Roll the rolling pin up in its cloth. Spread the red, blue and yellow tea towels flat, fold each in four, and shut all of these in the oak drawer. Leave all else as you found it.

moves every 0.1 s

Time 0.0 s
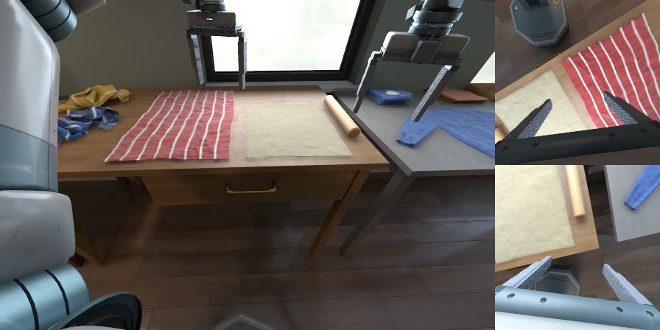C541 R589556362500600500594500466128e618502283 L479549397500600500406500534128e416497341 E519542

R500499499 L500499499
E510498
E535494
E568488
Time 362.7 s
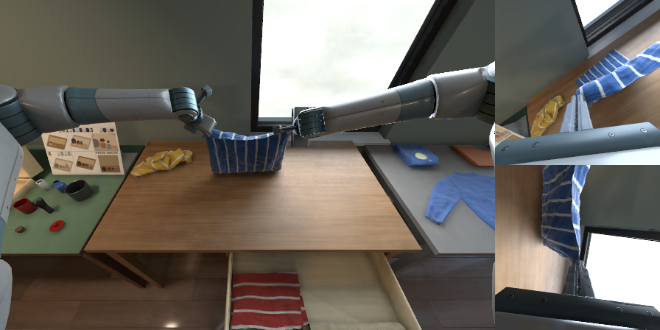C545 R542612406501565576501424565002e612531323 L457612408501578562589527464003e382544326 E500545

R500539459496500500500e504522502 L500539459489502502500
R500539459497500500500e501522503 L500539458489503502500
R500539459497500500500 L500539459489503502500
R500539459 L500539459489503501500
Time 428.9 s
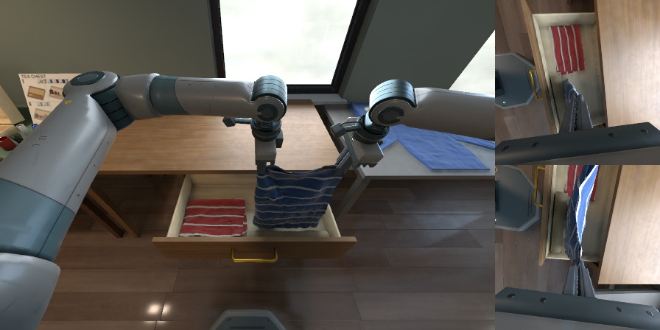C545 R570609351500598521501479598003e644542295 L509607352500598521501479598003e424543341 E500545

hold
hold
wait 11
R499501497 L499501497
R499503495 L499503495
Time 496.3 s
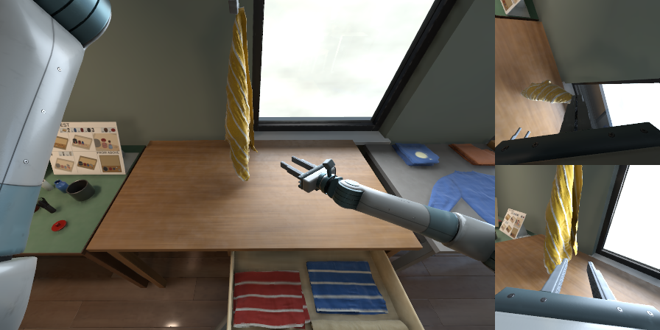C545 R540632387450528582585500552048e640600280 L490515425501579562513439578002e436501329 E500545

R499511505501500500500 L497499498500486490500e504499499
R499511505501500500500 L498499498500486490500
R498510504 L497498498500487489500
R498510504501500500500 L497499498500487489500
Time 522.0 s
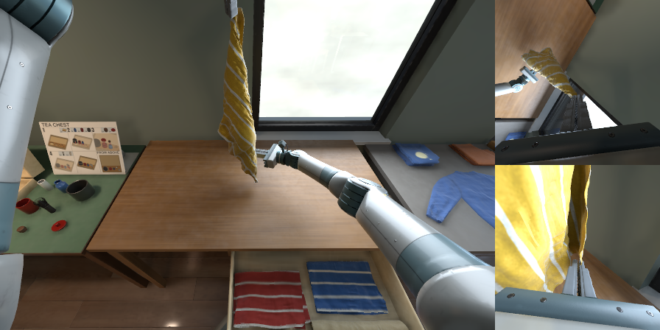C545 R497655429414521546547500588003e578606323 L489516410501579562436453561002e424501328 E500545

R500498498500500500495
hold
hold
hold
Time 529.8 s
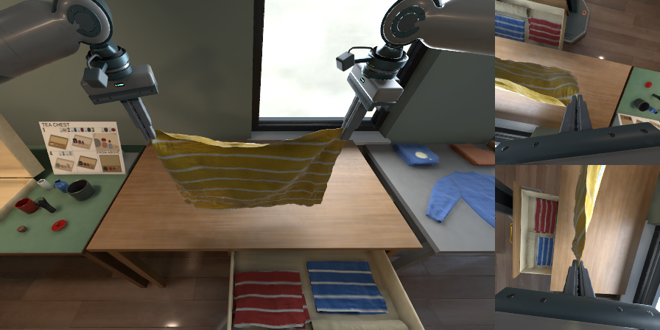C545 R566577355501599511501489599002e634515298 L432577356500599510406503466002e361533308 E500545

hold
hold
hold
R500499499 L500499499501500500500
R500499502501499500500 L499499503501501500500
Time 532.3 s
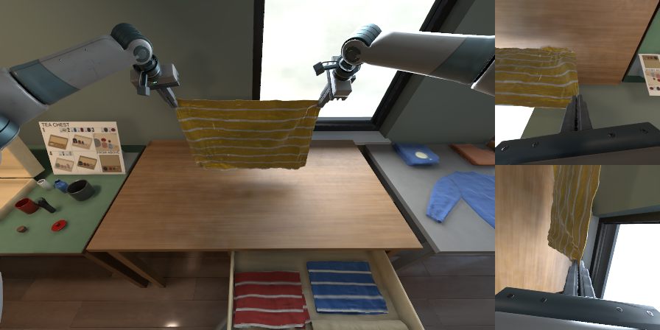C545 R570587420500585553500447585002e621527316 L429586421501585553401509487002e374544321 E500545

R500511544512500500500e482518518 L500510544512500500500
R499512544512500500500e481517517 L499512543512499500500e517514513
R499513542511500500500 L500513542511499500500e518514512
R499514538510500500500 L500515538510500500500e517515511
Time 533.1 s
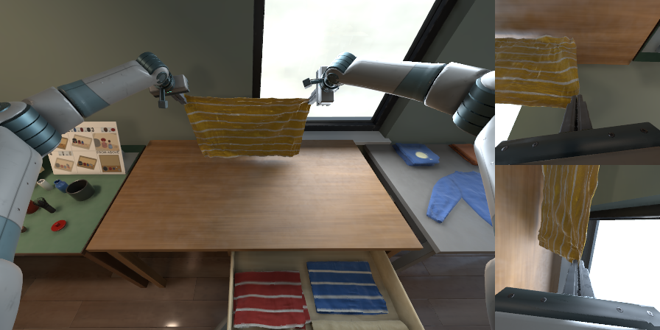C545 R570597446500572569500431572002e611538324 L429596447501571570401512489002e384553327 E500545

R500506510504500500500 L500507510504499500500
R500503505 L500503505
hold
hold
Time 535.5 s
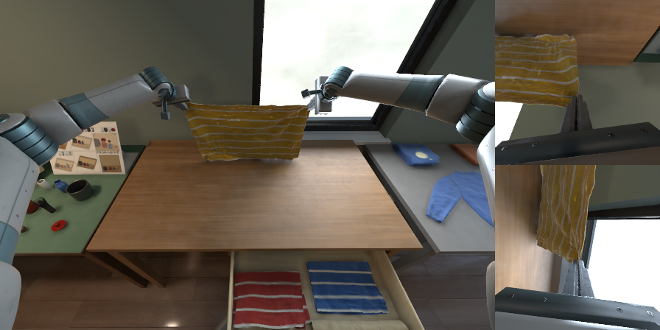C545 R569603441501569572501428569002e616541322 L429602442500569572401512489002e379558324 E500545

R499522459 L500523459e478512483
R500525459500500500500e519511487 L500526459e480514483
R500527460e517511488 L500527460e482514484
R500528461 L500528461499501500500
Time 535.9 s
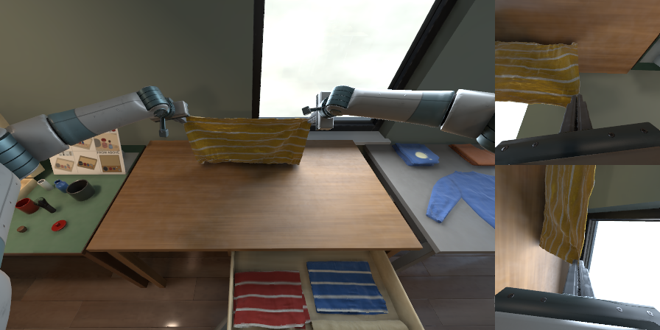C545 R569611428501569572501428569002e624544317 L429611429500569573401512489002e370562317 E500545

R500529462 L500529462
R500530462 L500530462
R500531463 L500530463
R500530463 L501531463
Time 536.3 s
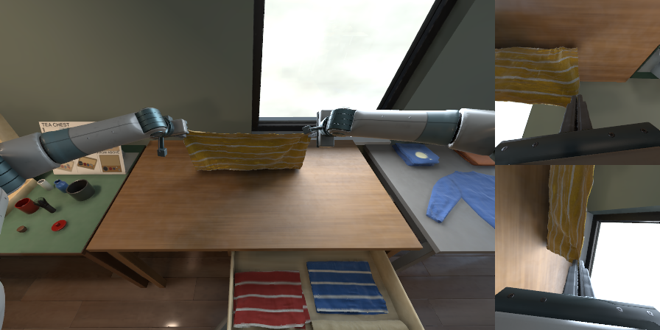C545 R569622415501569572501428569002e630550312 L429622416501569572401512489002e364567311 E500545

R500531463 L500530463
R500531463e509518491 L500531463e491516486
R500531463 L500531463e491514486
R500531464 L500531463
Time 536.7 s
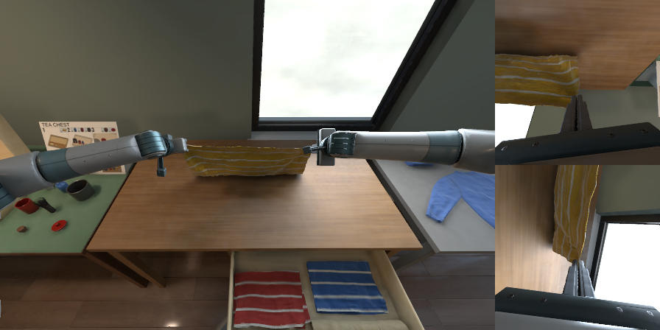C545 R569633403501569572501428569002e634556308 L429633404501569572401512489002e360573305 E500545

R500531464 L500531464
R501531464 L500531464
R500531464 L500531464
R500531463 L500531464
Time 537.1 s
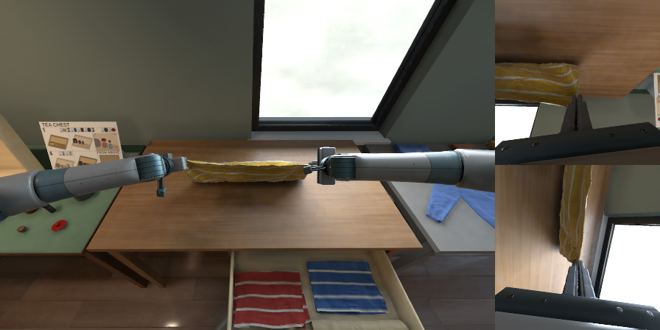C545 R569644391501569572501428569002e637564304 L428644392501569572401512489002e357579300 E500545

R500531463 L500531463e495516486
R500531463e503521491 L501531463e496516486
R500531464e502520492 L500531463e496516486
R500531464 L500531463e497517485
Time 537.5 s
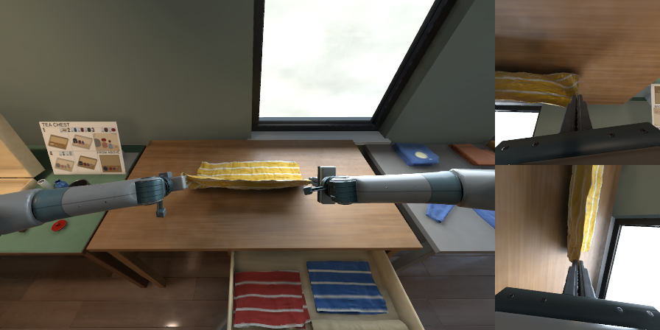C545 R568655378501569572501428569002e639571300 L428655380501569572401512489002e354585294 E500545

R500531463 L499531464
R500531463 L500531463
R500530463 L500531463
R500530463 L500530462
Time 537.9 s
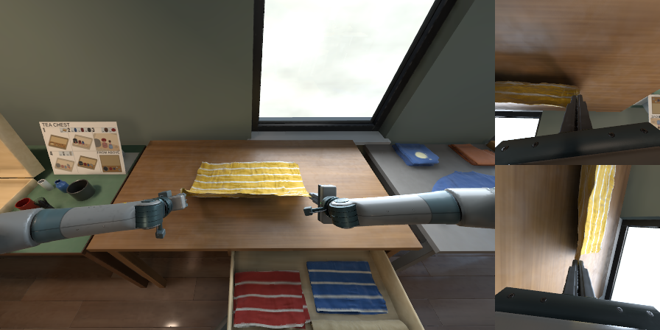C545 R568666366501570572501428570002e640579296 L428666367501569572401512489002e353591288 E500545

R500529462 L500528462e499516485
R500528461 L500527461e499515485
R500526459 L500525460e499515484
R500523459 L500524459e499515483
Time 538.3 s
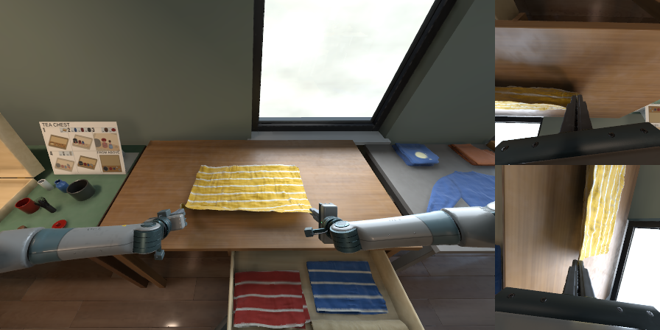C545 R568676353501570572501428570002e640587291 L428675354501569572401512489002e352597282 E500545

R500521462 L500522461e499514484
R500520466 L500520466
R500520474e497515493 L500519474
R500519480e494513497 L500519481
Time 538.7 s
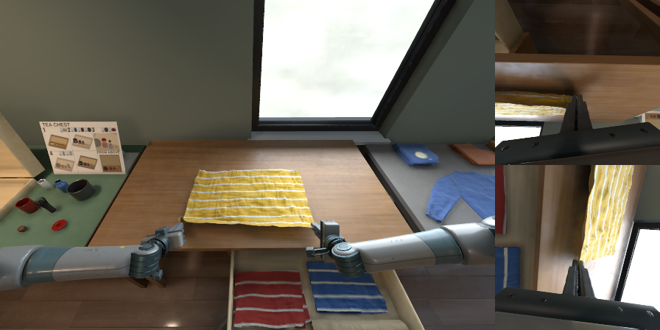C545 R568683342501569572501428569002e640593287 L428683343501569572401512489002e352601277 E500545

R500516487 L500516487
R500513491 L500513491
L500507495
hold
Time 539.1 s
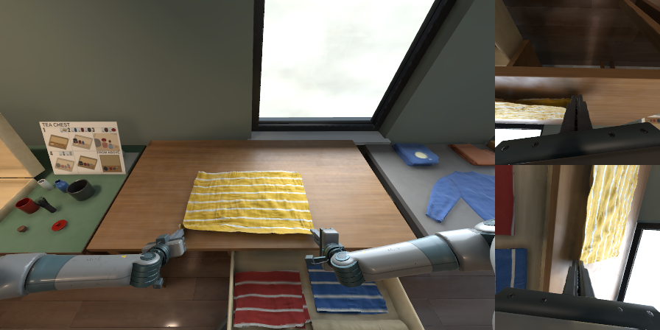C545 R568688338501569572501428569002e639596286 L428688339501569572401512489002e353604275 E500545

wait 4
R501499500 L500499500
hold
hold
R500499500 L500499500
hold
hold
hold
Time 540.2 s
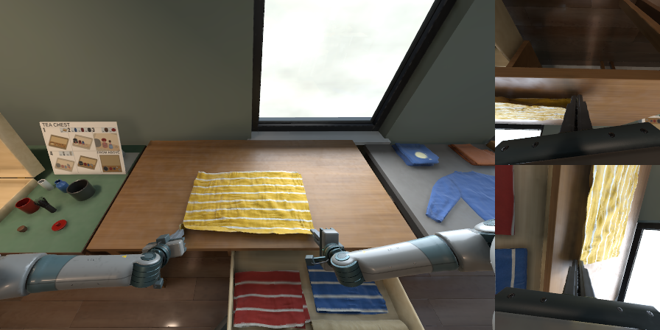C545 R568688338501570572501428570002e639596286 L428688339501569572401512489002e353604275 E500545

R500500498 L499500497
R500501497 L499501496
R501501496 L498501495
R501501496 L498501495
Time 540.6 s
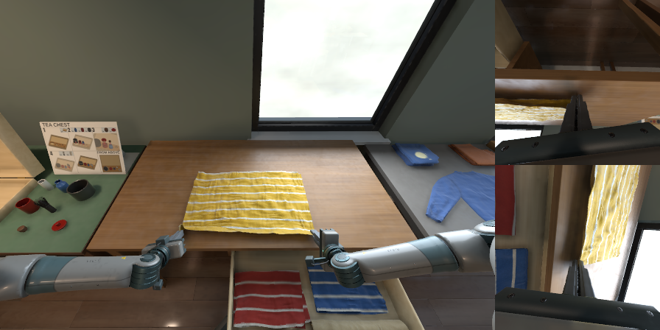C545 R568689338501570572501428570002e639597286 L428689338501569572401512489002e353604275 E500545

hold
hold
hold
hold
R500500499500500500513 L500499499500500500514
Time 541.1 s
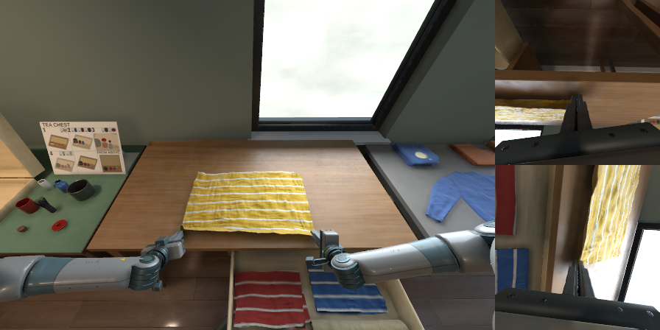C545 R568689337501570572501428570002e639597286 L427689338501569572401512490002e352604274 E500545

hold
R500499499
hold
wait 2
R501498496 L499499496
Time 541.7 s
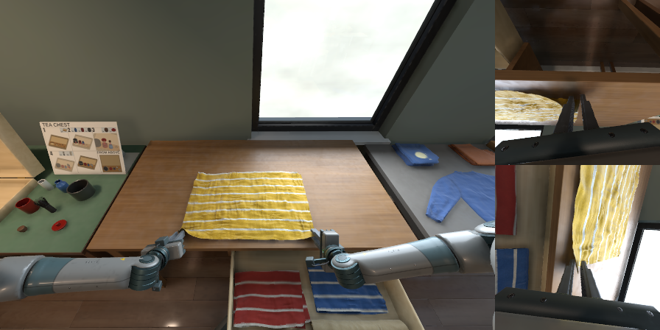C545 R568689337501570572501428570015e639597286 L427689338501569572401512490016e352604274 E500545

R501497492 L497498492
R502494486 L494495487
R502492481 L492493483
R503489478 L491491479499499500500
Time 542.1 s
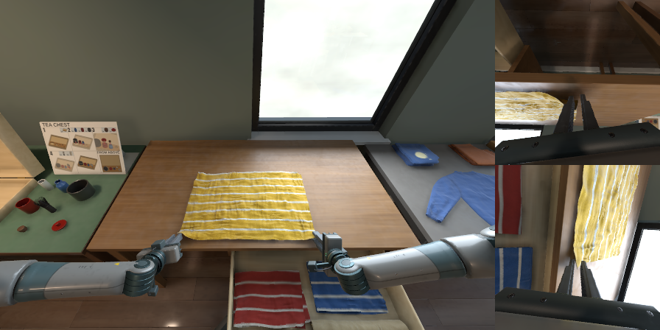C545 R569687332501570572501428570015e641597284 L425688334501570572401512489016e350603272 E500545

R503488476498500500500 L491489477498499500500
R504485476497500499500 L492486477497500500500e489485492
R503484477496500500500 L493484477496500500500
R503481480495501500500e508487497 L494481481495501500500
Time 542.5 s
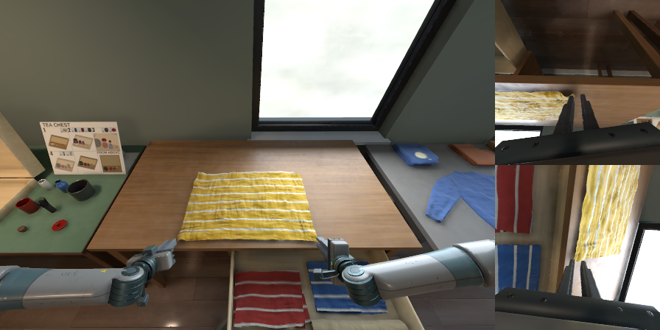C545 R570683325501572569501431572015e644595280 L422683326501572569401512489016e347599268 E500545

R502479485494502500500e507485501 L495479484494501501500
R501476490492503500500e505483505 L497476490492502502500
R501476494491505500500e505483507 L499475493491503503500
R501476496491505500500e502484508 L501475496492504503500
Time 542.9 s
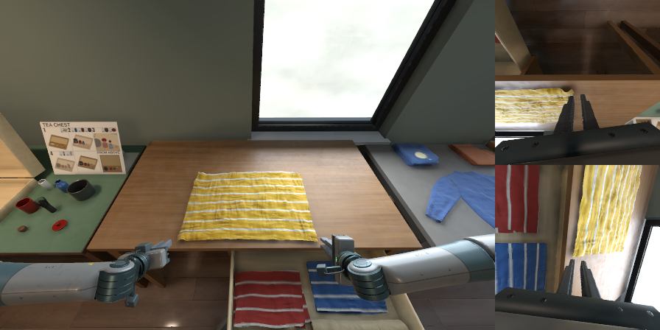C545 R571675322503578562504438578015e646589281 L421675323501578562401509490016e343592268 E500545

R500479496493505500500e501487509 L500477497493504503500
R499482497494504500500 L500481497494503502500
R499487497 L500485497495503502500
R499492498498501500500 L500491498
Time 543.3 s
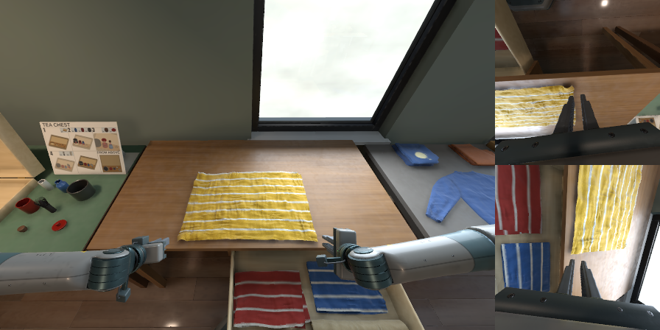C545 R570669321506582556508443582015e646585283 L421669322501583556400505494016e342587269 E500545

R500496498499501500500
hold
hold
hold
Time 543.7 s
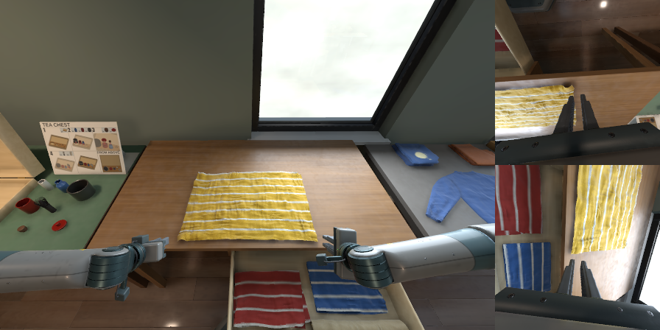C545 R570668320506583556508444582015e646585284 L421668322501583556400505494016e342586270 E500545

R499496506499501501537 L502495507499500500536
R497493513497503502500 L504491515
R494488523495505504500 L507484527498500500500
R491485529493507505500 L510481535497501501500
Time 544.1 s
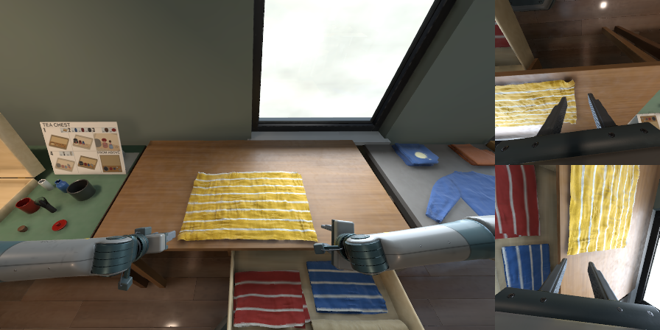C545 R569666326506585552513447584052e646583286 L423665328501584554400505494052e343585273 E500545

R488481528492510505500 L514477541496501501500
R486479523491513505500 L518475542495502501500e516490541
R482478516491515505500e481487532 L522474539494502501500e518490543
R480478510492517505500e478489533 L523475535494502501500e521489543
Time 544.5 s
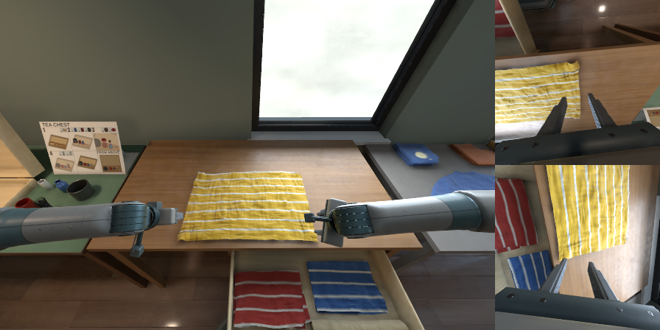C545 R564659334508590542529458586052e641578295 L429657342501587549400503496052e348582285 E500545

R476479507492518505500 L526476531494501501500e522491542
R474479504492518504500 L528477529494501501500e526491543
R471479504492518504500 L531477527494502501500
R469480503492518504500 L532478527494502501500
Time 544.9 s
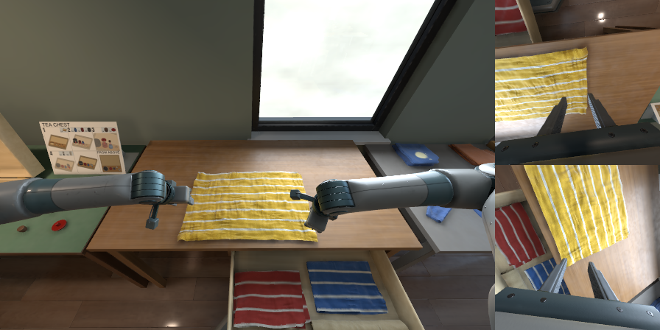C545 R555652336511594531550468581052e633575306 L439649352500591542400501498052e356579300 E500545

R467480502492519504500 L534479526494502501500
R467482500492519504500 L535481526494502500500
R466483499492518505500 L536482526493502500500
R466484498492518505500 L536484528493502501500
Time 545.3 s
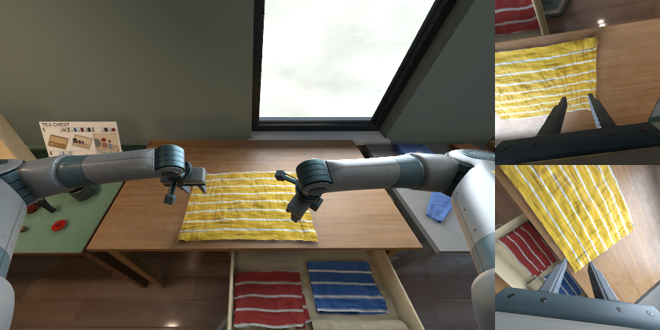C545 R543646336511597519568478570052e621575316 L451643361501594535400501500052e368576312 E500545

R465485497493519505500 L537486530493501501500e540489536
R465486496494519504500 L537488531493501501500
R465487494496519504500 L538489532493500500500
R465488492497520504500e469502517 L539489533492500500500
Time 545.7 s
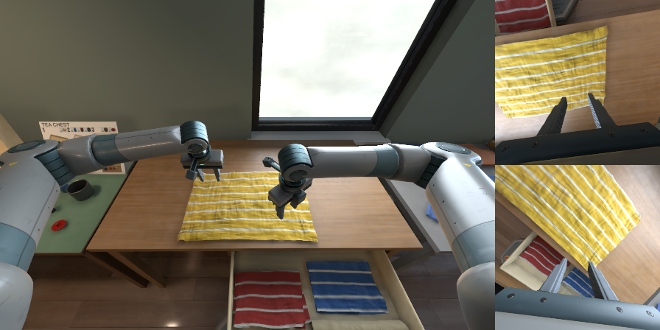C545 R531642335509599510583486554052e611576323 L464639372500597526400500501052e382573324 E500545

R463488489498520504500 L540490534492500500500
R463489486498520504500 L541490535492500500500
R462489483498519505500 L541491535492500499500
R462491481497519505500e469498513 L541492535492500499500
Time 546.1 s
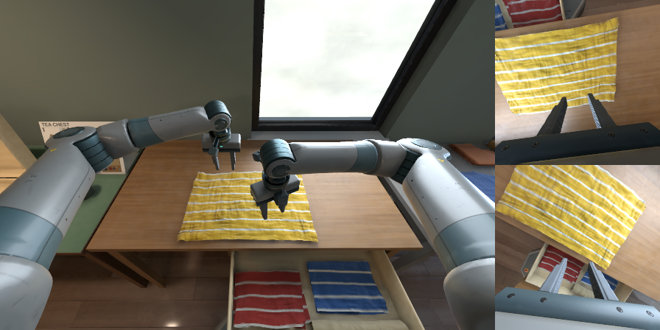C545 R518638331506600506594492532052e599577328 L478637385500599515400500501052e401570333 E500545

R462491479497519504500e469491514 L541492536492500499500
R463492479498519504500e468491513 L541493536492500500500
R464493477498518504500 L540495535493500500500
R466495478498517504500 L538497532494500500500
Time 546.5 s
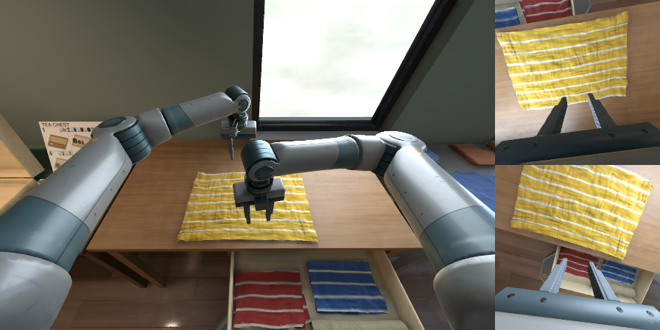C545 R505636324503600502599497511052e588575333 L492635397500600504400500501052e423568339 E500545

R471495481498514503500 L532497527495500500500
R478497485498510502500 L524498520497500500500
R487498490499506502500 L514499512
L505499505500500500500
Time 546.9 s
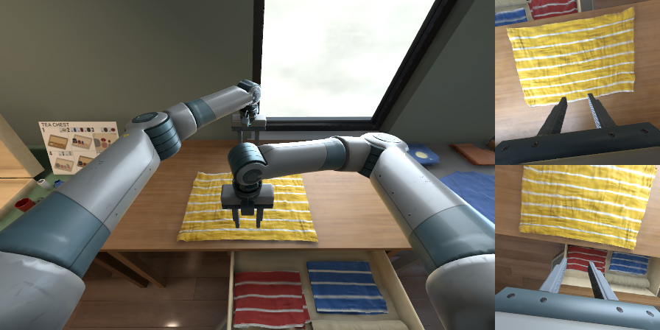C545 R498635319500600500600500499052e580577334 L500635404500600500400500501052e442566340 E500545

R497499497
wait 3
R500499499
hold
L499499497
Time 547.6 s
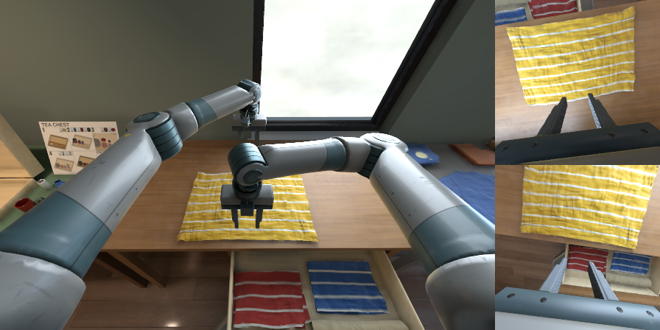C545 R498635319500600500600500499052e580577334 L501634404500600500400500501052e443565341 E500545

hold
hold
hold
B501500500
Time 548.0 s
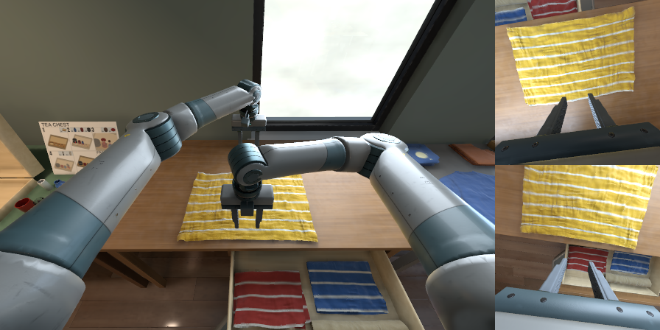C545 R498635319500600500600500499052e580577334 L500634404500600500400500501052e443566341 E500545

B507500500
B518500501
B528500501
B534500501
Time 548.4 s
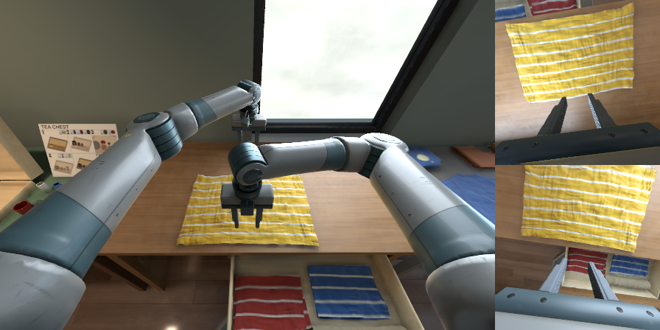C544 R498635320500600501600500499052e580577336 L500634405500600500400500501052e443566343 E500545

B533500500
B526500500
B513500500
hold
